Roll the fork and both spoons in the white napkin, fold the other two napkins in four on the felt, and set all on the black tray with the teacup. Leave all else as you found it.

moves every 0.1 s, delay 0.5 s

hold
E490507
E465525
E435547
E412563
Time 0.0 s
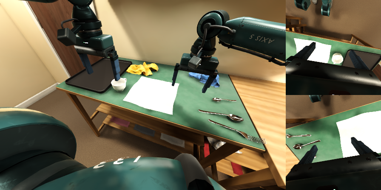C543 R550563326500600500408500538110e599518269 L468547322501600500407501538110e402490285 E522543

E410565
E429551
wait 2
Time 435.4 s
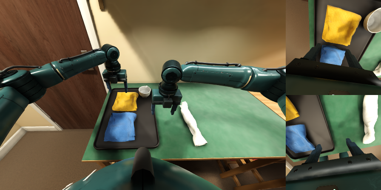C542 R526593318500600500600500499080e598537296 L469590353502600500600498499080e415542301 E500542

B500465500
B500464500
B500463499
B500463499
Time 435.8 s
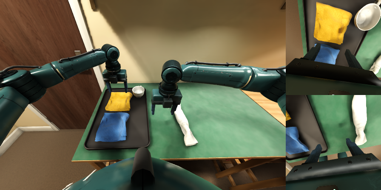C542 R526593318500600500600500499080e598537296 L469590353502600500600498499080e415542301 E500542

B500464499
B501466499
B501468500
B500469500
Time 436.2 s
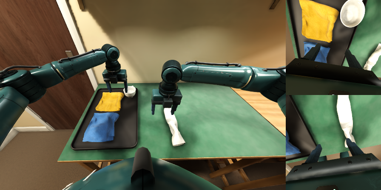C542 R526593318500600500600500499080e598537296 L469590353502600500600498499080e415542301 E500542

B500473499
B500476499
B500480500
B500484500
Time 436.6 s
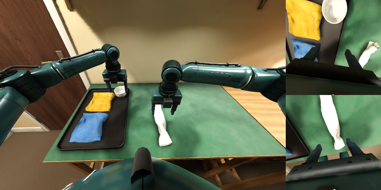C542 R526593318500600500600500499080e598537296 L469590353502600500600498499080e415542301 E500542

B500489500
B500493500
hold
hold
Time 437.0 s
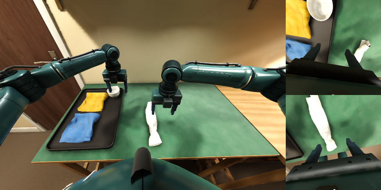C542 R526593318500600500600500499080e598537296 L469590353502600500600498499080e415542300 E500542

L500500500
R498502499 L504502500
R497504499 L511505500
R494508498 L518509499
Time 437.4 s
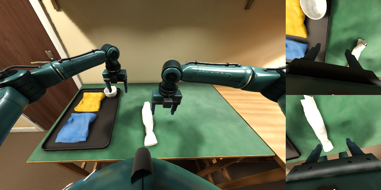C542 R526593318500600500600500499080e598537296 L469590353502600500600498499080e415542301 E500542

R492511497 L525512499
R490513496 L531514499
R488515496 L536516499
R487516496 L539518499
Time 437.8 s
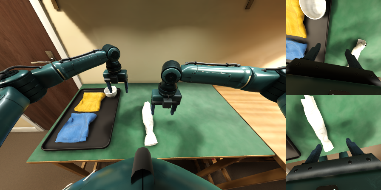C542 R525594317500600500600500499080e598537296 L471591353502600500600498499080e417542301 E500542

R486517495500499500500 L540519499501500500500
R487517495 L539518499
R488515495 L537517499e534505503
R489513496 L532514500e531504501
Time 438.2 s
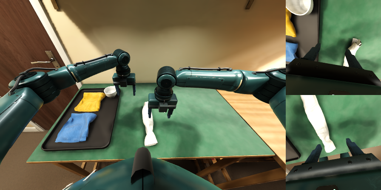C542 R521599316500600500600500498080e594540298 L484597353502600499600498499080e427545304 E500542

R491512497500500500496 L528512500501500500496e528504500
R493509498 L520509499
R496505498 L513506500
R498502499 L506503500
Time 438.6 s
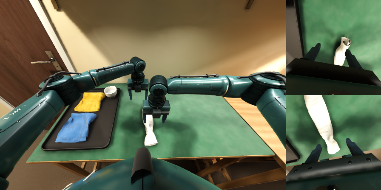C542 R515607314500600500600500499080e589544300 L503606352501600500600499499080e442549306 E500542

hold
hold
hold
hold
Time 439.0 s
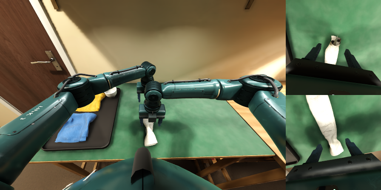C542 R512610313500600500600500499076e586546301 L511609352501600500600499499076e451550305 E500542

hold
R500503500 L500503500
R500507500 L500508500
R500512500500500499500 L500513500500500499500
R500516500 L499517499
R500518499500500499500 L499520499500500499500
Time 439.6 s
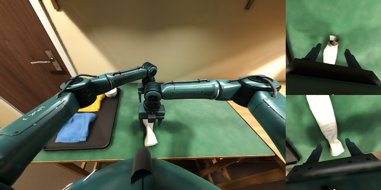C542 R512611313500600500600500499076e586547301 L511610352502600500600498499076e451551305 E500542

R500518500500500499496 L500520499500500499496
R500516500500500499500 L500517500
R500513500 L499514500500500499500
R500509500 L500510499
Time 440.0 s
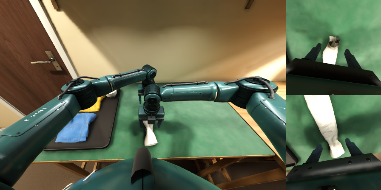C542 R512616313501600500600499499076e585549301 L511615352502600500600498499076e451554305 E500542

R500506500 L500507500
R500505500 L500505500
R500504500 L500504500
R500503500 L500503500
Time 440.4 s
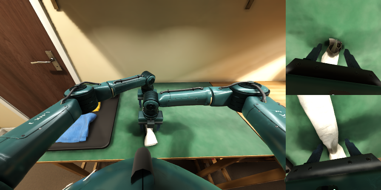C542 R512623313502600500600498499072e583553301 L511623351504600500600496499072e452558304 E500542

L500502500
hold
L500501500
hold
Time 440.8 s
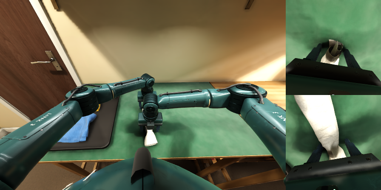C542 R512625313502600500600498499072e583554301 L511625351504600500600496499072e452559304 E500542

hold
R500501500500500499492 L500501500500500500492
Re499497501
L501501500
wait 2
R501501500500500500492 L501501500500500499492
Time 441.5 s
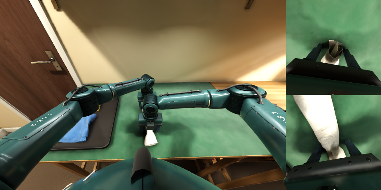C542 R512625313502600500600498499072e583554301 L511626351504600500600496499072e452559303 E500542

hold
L502501500
R501501500499500499493 L502501500500500499492
hold
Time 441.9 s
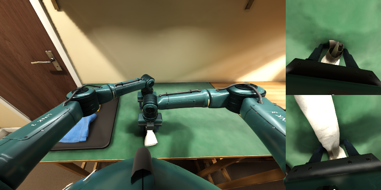C542 R512625313503600500600497500065e583554301 L511626352503600500600497499065e452559304 E500542

R501501500500500500500 L502501500
hold
R501501500500500499492 L502501500500500500492
hold
